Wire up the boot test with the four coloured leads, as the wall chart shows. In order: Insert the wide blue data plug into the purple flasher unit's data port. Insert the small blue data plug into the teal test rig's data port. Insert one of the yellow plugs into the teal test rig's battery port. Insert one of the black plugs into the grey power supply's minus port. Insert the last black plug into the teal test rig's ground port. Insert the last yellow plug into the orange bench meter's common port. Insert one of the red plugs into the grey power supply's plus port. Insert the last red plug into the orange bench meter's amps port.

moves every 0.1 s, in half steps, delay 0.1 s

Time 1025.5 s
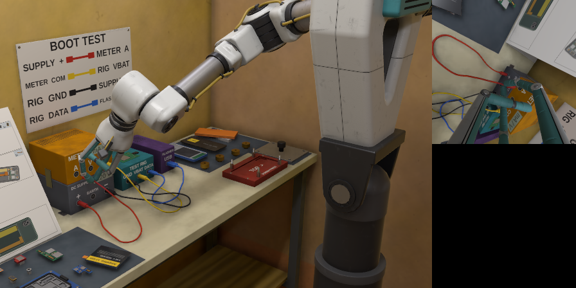C521 R426628543456583534435445552031t500553654i506502699m494502699e530540566

R486496509
R490498503
R494498502
R496498500
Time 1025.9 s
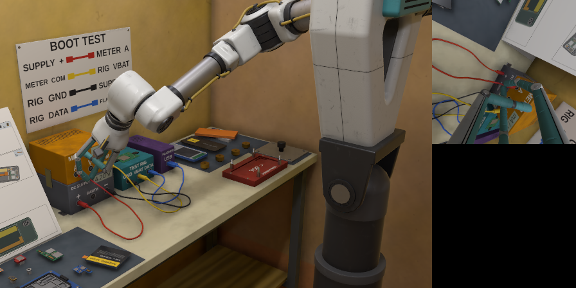C521 R424628545456583534435444552031t500553654i506501699m494502699e529540566

hold
hold
hold
R496498502
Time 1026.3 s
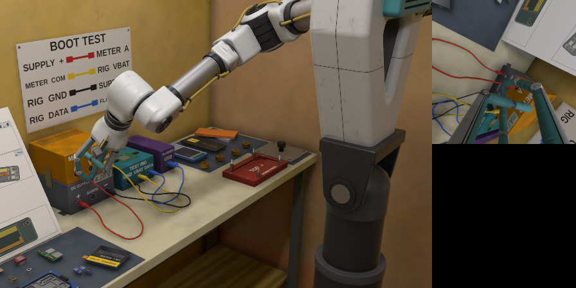C521 R423629545456583534435444552031t500553654i506500699m494501699e529540565

R492496506
R488496509
R488496509504500504500
R490496507506502506500
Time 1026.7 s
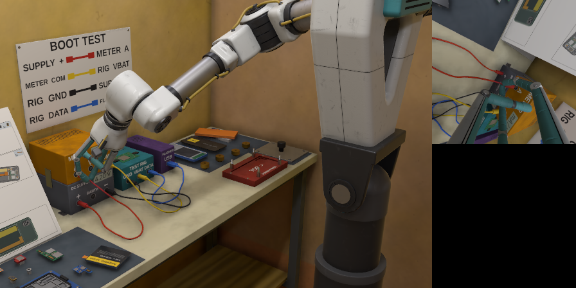C521 R423629545456583534435444552032t500553654i506497698m494498698e529540565

hold
hold
R492496506502500502500
hold
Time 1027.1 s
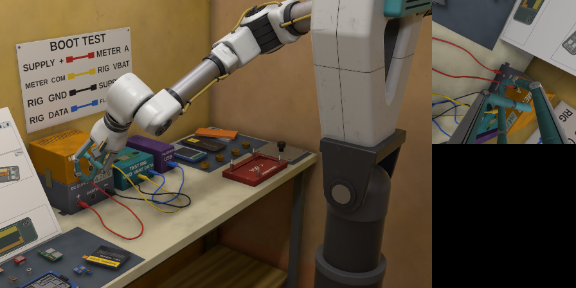C521 R422629545455581536436442551033t500553654i506496698m494496698e529541565

hold
hold
R498494502
R502494500
